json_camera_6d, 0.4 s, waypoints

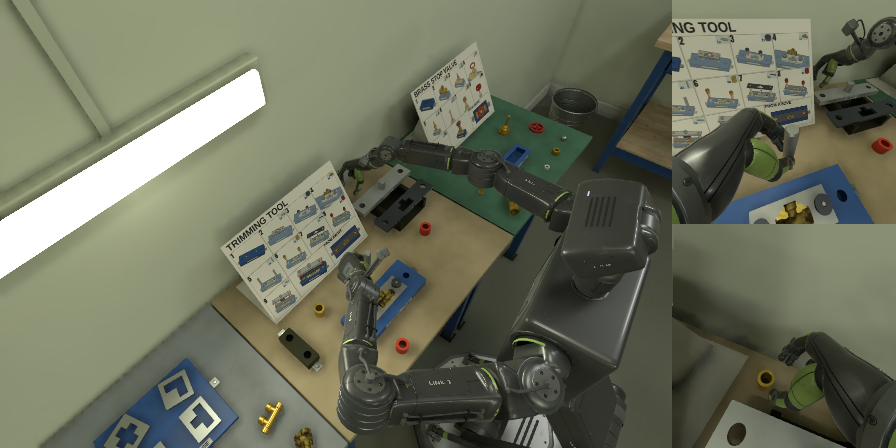R 44 -127 1444, -19 79 58, -73 -50 45, 46, tips 15 16 124, 24 77 125, 6 77 125, -10 40 66, -21 39 60. L 85 117 1181, 47 11 88, 73 51 -45, 12, tips 14 -31 124, 24 -59 125, 6 -58 125, -10 -42 56, -22 -42 51. Base. Camera 1143, -6 -60 -79
{"right": {"position": [0.044, -0.127, 1.444], "rotation": [-0.651, 0.338, -0.680, -0.735, -0.505, 0.453], "gripper": 0.046, "thumb": [0.015, 0.016, 0.124], "index": [0.024, 0.077, 0.125], "middle": [0.006, 0.077, 0.125], "ring": [-0.010, 0.040, 0.066], "little": [-0.021, 0.039, 0.060]}, "left": {"position": [0.085, 0.117, 1.181], "rotation": [0.498, -0.853, -0.158, 0.731, 0.511, -0.452], "gripper": 0.012, "thumb": [0.014, -0.031, 0.124], "index": [0.024, -0.059, 0.125], "middle": [0.006, -0.058, 0.125], "ring": [-0.010, -0.042, 0.056], "little": [-0.022, -0.042, 0.051]}, "base": [0.000, 0.000, 0.000]}

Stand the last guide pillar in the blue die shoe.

{"right": {"position": [0.045, -0.128, 1.444], "rotation": [-0.651, 0.337, -0.680, -0.734, -0.505, 0.453], "gripper": 0.046, "thumb": [0.015, 0.016, 0.124], "index": [0.024, 0.076, 0.125], "middle": [0.006, 0.078, 0.125], "ring": [-0.010, 0.040, 0.066], "little": [-0.021, 0.039, 0.059]}, "left": {"position": [0.180, 0.100, 1.186], "rotation": [0.506, -0.850, -0.148, 0.731, 0.513, -0.450], "gripper": 0.000, "thumb": [0.018, -0.055, 0.115], "index": [0.022, -0.046, 0.120], "middle": [0.005, -0.046, 0.120], "ring": [-0.010, -0.043, 0.056], "little": [-0.022, -0.042, 0.051]}, "base": [0.000, 0.000, 0.000]}
